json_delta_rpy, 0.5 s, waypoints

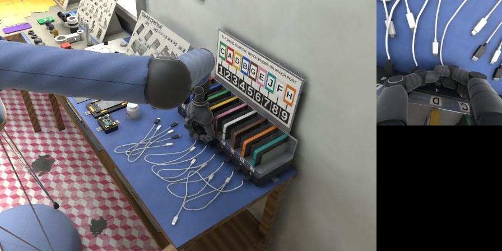R 776 -400 20, 4 -1 -100, -17 99 -1, 0, tips 0 -12 159, 15 -1 157, -15 17 163. Base. Camera 107 -1206 1001, 45 60 -66, 81 -59 1

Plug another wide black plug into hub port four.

{"arm": {"position": {"x": 2.5, "y": 0.3, "z": 0.6}, "rotation": {"roll": 0.0, "pitch": -0.1, "yaw": -0.1}, "thumb": {"thumb_x": 0.0, "thumb_y": 14.4, "thumb_z": -9.6}, "index": {"index_x": 0.0, "index_y": -6.0, "index_z": -4.0}, "middle": {"middle_x": 0.0, "middle_y": -20.1, "middle_z": -10.7}}}
